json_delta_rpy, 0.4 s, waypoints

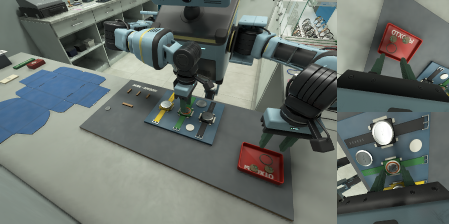R 442 102 63, 0 0 -100, 100 0 0, 41. L 523 404 89, 0 0 -100, 21 -98 0, 43. Base. Camera 869 262 493, -61 -35 -71, -45 89 -5

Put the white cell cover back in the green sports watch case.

{"right": {"position": {"x": 13.6, "y": -44.0, "z": 9.3}, "grip": 0.36}, "left": {"position": {"x": -1.8, "y": -47.2, "z": -0.2}, "rotation": {"roll": 0.0, "pitch": 0.0, "yaw": 12.9}, "grip": 0.38}, "base": {"forward": -0.2, "left": -0.2, "turn_left": 0.0}}
